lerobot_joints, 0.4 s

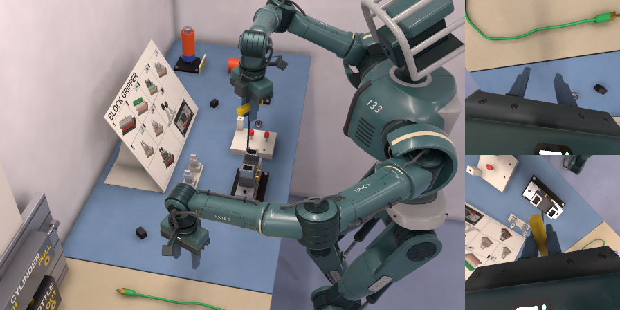R joints 110 15 -83 89 -71 102 -142, 421 -10 300, 1 0 -100, -63 77 0, 15. L joints 95 38 -106 64 99 -80 81, 581 299 90, -1 0 -100, 83 -56 -1, 46. Torso joints 408. Base. Camera 498 1096 1161, -2 -74 -67, -100 2 2
{"right_j1.pos": 110.0, "right_j2.pos": 15.1, "right_j3.pos": -83.1, "right_j4.pos": 88.9, "right_j5.pos": -71.1, "right_j6.pos": 101.7, "right_j7.pos": -142.4, "right_grip.pos": 14, "left_j1.pos": 94.6, "left_j2.pos": 38.2, "left_j3.pos": -105.8, "left_j4.pos": 64.3, "left_j5.pos": 99.1, "left_j6.pos": -80.3, "left_j7.pos": 80.8, "left_grip.pos": 42, "t1.pos": 407.7, "forward.pos": 0.0, "left.pos": 0.0, "turn_left.pos": 0.0}

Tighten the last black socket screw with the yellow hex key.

{"right_j1.pos": 104.7, "right_j2.pos": 27.2, "right_j3.pos": -81.1, "right_j4.pos": 103.3, "right_j5.pos": -73.7, "right_j6.pos": 101.9, "right_j7.pos": -164.1, "right_grip.pos": 0, "left_j1.pos": 94.5, "left_j2.pos": 38.2, "left_j3.pos": -105.9, "left_j4.pos": 64.2, "left_j5.pos": 99.1, "left_j6.pos": -80.2, "left_j7.pos": 80.8, "left_grip.pos": 42, "t1.pos": 408.5, "forward.pos": -0.2, "left.pos": 0.1, "turn_left.pos": 0.0}
